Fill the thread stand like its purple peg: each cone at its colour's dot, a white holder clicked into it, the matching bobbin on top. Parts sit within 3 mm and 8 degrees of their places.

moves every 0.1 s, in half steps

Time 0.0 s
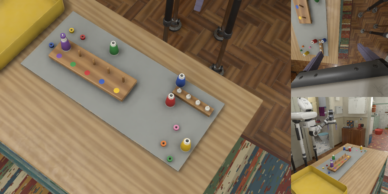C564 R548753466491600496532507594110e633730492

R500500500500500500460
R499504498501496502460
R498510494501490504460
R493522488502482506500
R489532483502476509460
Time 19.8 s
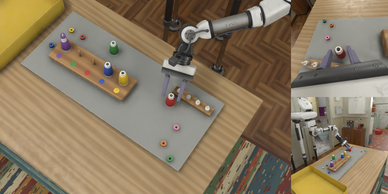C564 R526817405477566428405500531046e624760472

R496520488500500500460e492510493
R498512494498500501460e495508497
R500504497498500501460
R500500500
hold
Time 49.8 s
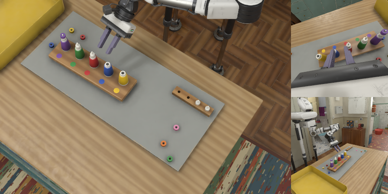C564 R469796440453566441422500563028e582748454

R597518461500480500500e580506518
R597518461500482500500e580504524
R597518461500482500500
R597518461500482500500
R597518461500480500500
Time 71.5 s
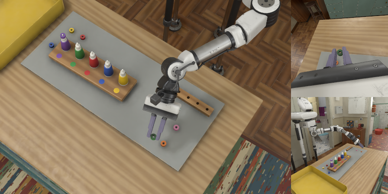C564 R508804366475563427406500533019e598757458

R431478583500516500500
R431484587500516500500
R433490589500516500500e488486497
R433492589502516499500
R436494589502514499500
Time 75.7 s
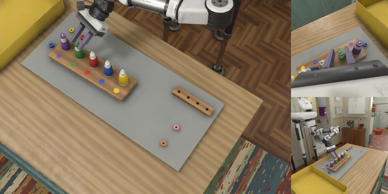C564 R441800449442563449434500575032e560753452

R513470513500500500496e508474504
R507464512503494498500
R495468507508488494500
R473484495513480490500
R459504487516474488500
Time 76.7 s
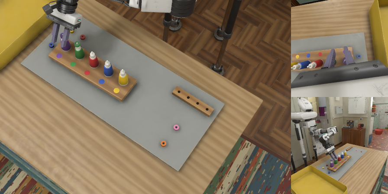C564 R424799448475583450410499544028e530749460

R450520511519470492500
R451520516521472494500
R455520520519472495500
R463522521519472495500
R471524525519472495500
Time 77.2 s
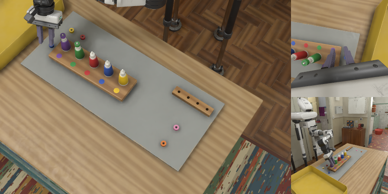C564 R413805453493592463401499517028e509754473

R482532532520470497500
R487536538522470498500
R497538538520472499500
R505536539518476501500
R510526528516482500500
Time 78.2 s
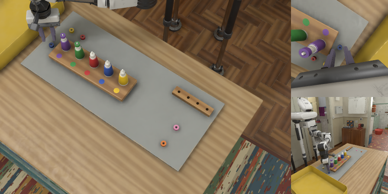C564 R412816465502598483401500488028e501762479

R499530498
R500536497
R500532497
R500528497
R500524497500500500472
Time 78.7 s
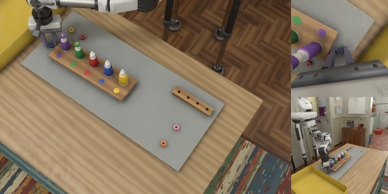C564 R413825465502598483401500488028e501766479

R500516497
hold
hold
R500500500
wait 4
R500482500
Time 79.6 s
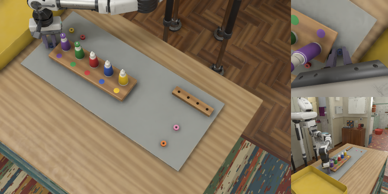C564 R413826464502598483401500488019e501767479

R502462499
R505438493500506500500
R509424485500512500500
R512410480500518500500
R517404474500522500500
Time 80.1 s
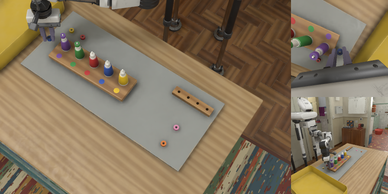C564 R414809462501598483400500496019e504758477

R526406469500524500500
R537414463500526500500
R555432459500528500500
R570450457500528500500
R584472454500528497500
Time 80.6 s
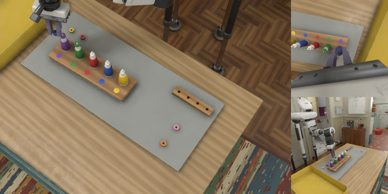C564 R427788451496598483402499521019e517748467

R589488455500526497500
R593500460500526500500
R597508464500528500500e600518456
R598510469502526499500
R596514473502522499500
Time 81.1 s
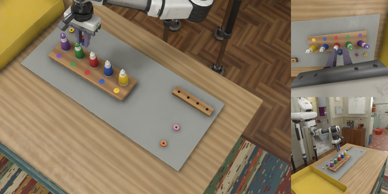C564 R453787441492598484411500545019e545750455

R593516480500520500500
R587518485500520500500
R567514491502516499500
R542510495500510497500
R520506499
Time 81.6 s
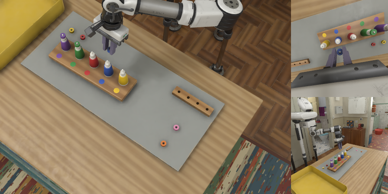C564 R473791437489598486419500559019e566754452

hold
hold
hold
R490508485
R480518472
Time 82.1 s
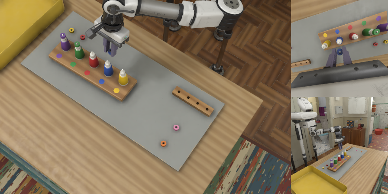C564 R472793435490599486419500559019e566754452

R480524472
R485524478
R493524488
R498526497
R498526501
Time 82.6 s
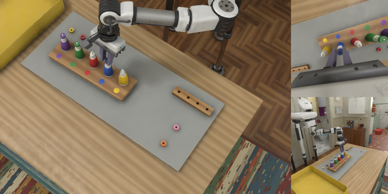C564 R469800432490599486419500559019e563757452

R500522500500500500513
R500514500
R500506500
hold
hold
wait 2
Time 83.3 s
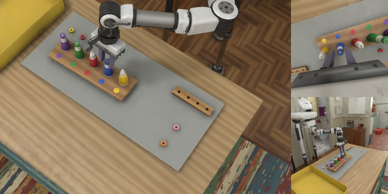C564 R469802432490599486419500559032e563759452

hold
R501482502
R501466507498502501500
R494468525494506505500
R484482541489510512500e510502500
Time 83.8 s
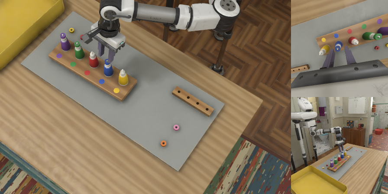C564 R468797435487598483421500562032e564756452

R473506552482516516500e512518498
R467526562479520519500
R464534567481520521500
R462534568480520523500
R464534567480520523500
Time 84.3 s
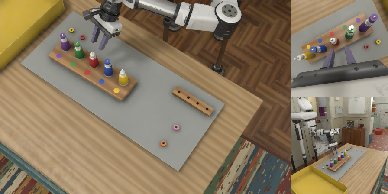C564 R459804452464588469434499575032e567762451

R464532567481520525500
R464530564481520525500
R466530563483520524500
R464530567485520522500
R465530569486518521500
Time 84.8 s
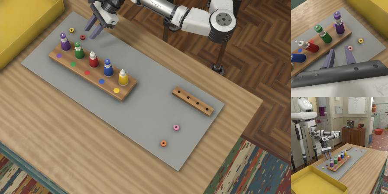C564 R449812470440572465449500586032e565772452

R472524555491514517500
R482516535494510512500
R492508516
hold
hold
hold
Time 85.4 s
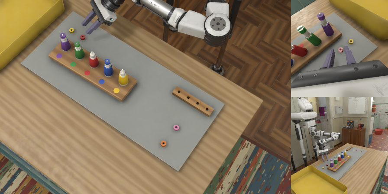C564 R445815477433566466454500589032e562778452

R492514493
R485530491
R483536491
R483534491
R484530492
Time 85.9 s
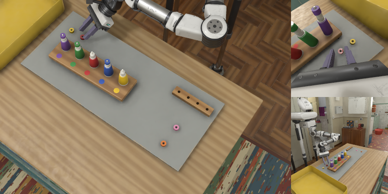C564 R442822475433566466454500589032e560782453

R487524493498500501468
R492514496
hold
hold
hold
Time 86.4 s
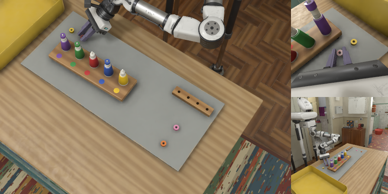C564 R440825474433565465454500589019e559784454

hold
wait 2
R502484499
R505464496
R515446483500496500500e515464493
R528438468500490500500e527456492
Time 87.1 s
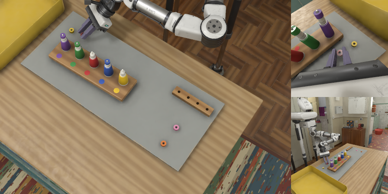C564 R441818473433565464453500588018e561780453

R541434452500486500500
R550436440500484500500
R553436438500482500500
R553436438500482500500
R550438440500482500500
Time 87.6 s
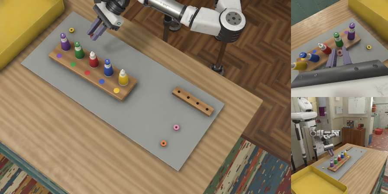C564 R455800457439565455440500580018e574770452

R545444447500484500500
R535458460500488500500
R523474474499492498500
R510488487
R503496495500498500500
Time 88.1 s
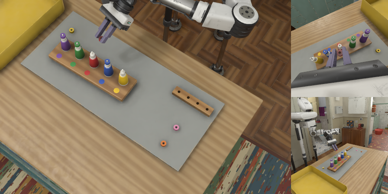C564 R463790448444566449433500574018e581765453

hold
hold
R487504490
R474508477
R465512469
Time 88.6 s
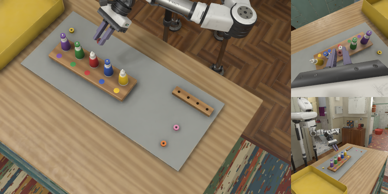C564 R460791445444566449432500574018e579765452

R462514469
R473518476e481502495
R484520487
R494520492
R499524498
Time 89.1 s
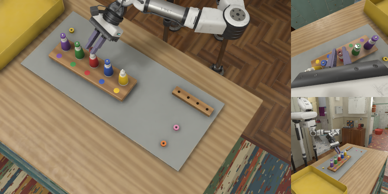C564 R454796440444566449433500574018e574767452

R500522500
R500518500500500500514
R500512500
R500506500
R500502500
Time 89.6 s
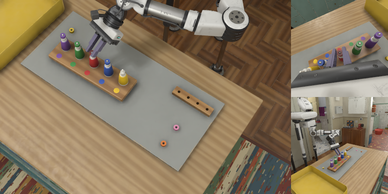C564 R454800440444566449433500574022e574770452

hold
hold
hold
hold
R508486507
R512472516
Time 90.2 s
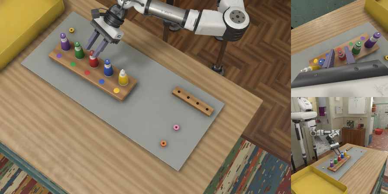C564 R455798441444566449433500574032e575769452

R508470532500504500500
R499478550500508500500
R480504565500514500500
R463530575500518500500
R454544580500520500500
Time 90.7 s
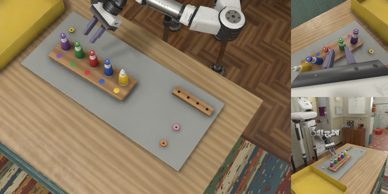C564 R450799457439566456442500581032e571769452

R454546580500520500500
R454546580500520500500e450522501
R454544577500520500500e447518504
R456542573500518500500e448520505
R462538568500516500500e452522507
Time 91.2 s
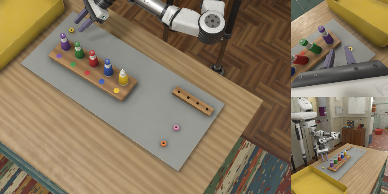C564 R437811478432566467457500590032e557775452

R473530552500512500500e467520506
R480518533501508502500e478512505
R490510516
R497502505500502500500
hold
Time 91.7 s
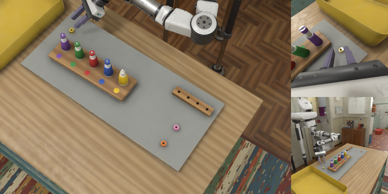C564 R434815484430565471462500592032e551778453

hold
R492516496
R485530494
R482536494
R482532494
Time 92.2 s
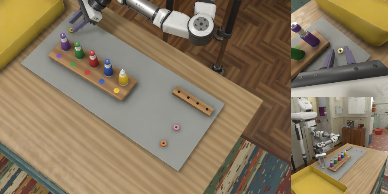C564 R431821483430565471462500592032e549781454

R484528492
R487522493500500500468
R492514496
R498506501
R500502500
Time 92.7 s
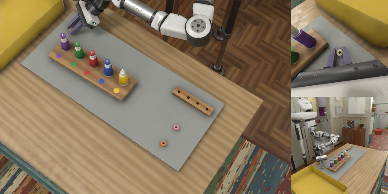C564 R428825482430565471462500592019e548784455

hold
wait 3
R502482499
R506464495
R525454480500494500500e521468491
R546450461500488500500
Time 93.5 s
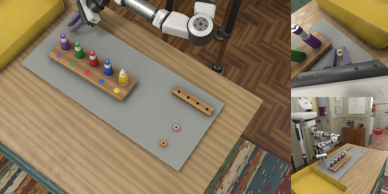C564 R431818480431565470460500592018e550780454

R563456445500484500500
R574462436500484500500
R579466432500482500500e582474494
R579466432502482499500e583474498
R579464432502482499500e582480504
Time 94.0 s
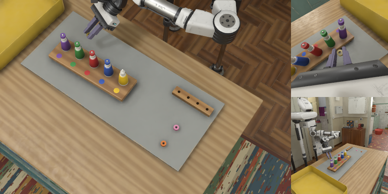C564 R451808463436566460446500584018e571773452

R578464431499482498500e582480507
R578466431499482498500e580478511
R577466434500480500500e575478514
R579464432500480500500
R579464432500482500500
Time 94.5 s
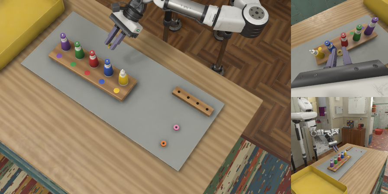C564 R473798445444566449432500574018e593768455

R574466436500484500500
R568470441500484500500
R554476455499486498500
R535484470499490498500
R516492485
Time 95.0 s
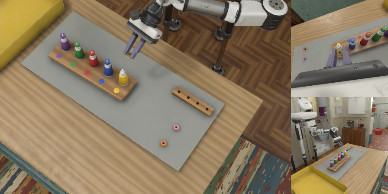C564 R489790431452566442423500564018e606765461

hold
hold
R500502500
R499502498
R490504487
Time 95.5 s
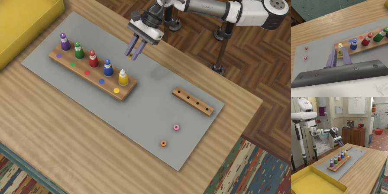C564 R489790430452566442423500564018e607765461

R479508476
R472514468
R470516465
R476516473
R488518484
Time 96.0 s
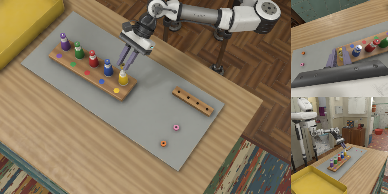C564 R483794423452566442423500564018e600767458

R495522494
R499524498
R500522500
R500518500500500500514e504506502
R500512500e503500500
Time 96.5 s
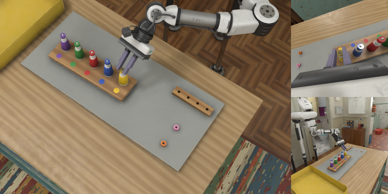C564 R482800422452566442423500564018e600770458

hold
R500502500
hold
hold
hold
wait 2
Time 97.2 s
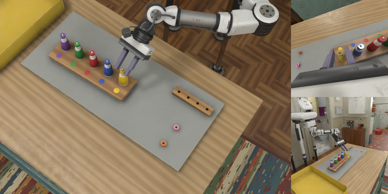C564 R482800422452566442423500564032e600770458

R505488506
R511472514500500500538
R521456524
R529446533
R538450544
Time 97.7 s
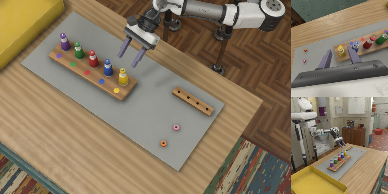C564 R488790428452566442423500564058e604765460

R538458549
R533470538
R521480524
R510490513
R502498503
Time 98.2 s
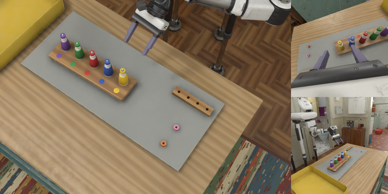C564 R494784436452566442423500564070e610762463

hold
hold
hold
hold
hold
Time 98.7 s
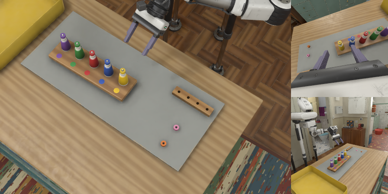C564 R494784436452566442423500564070e610762463

hold
hold
hold
hold
hold
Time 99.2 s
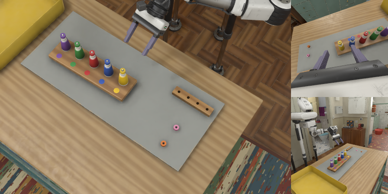C564 R494784436452566442423500564070e610762463

done
